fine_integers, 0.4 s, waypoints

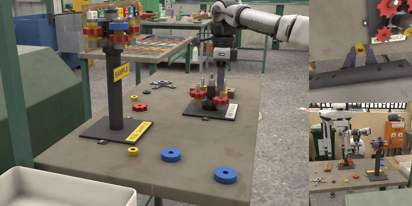R 717 -7 984, 0 1 -100, -21 -98 -1, 26. Base. Camera 903 983 1265, 2 -94 -33, -100 -2 0
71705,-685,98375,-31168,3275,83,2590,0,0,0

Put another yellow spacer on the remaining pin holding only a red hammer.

69894,-8083,99183,-31052,4636,82,1606,13,9,-1
